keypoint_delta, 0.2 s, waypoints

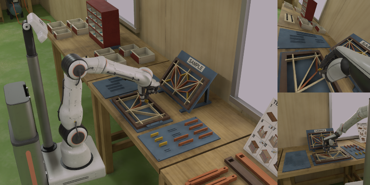R 3 1181 1905, -10 99 14, 33 -10 94, 0, tips 21 56 176, 33 77 178, 9 78 177, -14 60 79, -31 59 72. Base. Camera 1233, -1 51 86, 100 2 0

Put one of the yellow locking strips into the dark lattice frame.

R500500499500501502500501502t504528489i497485494m499487494r500500500l501500500
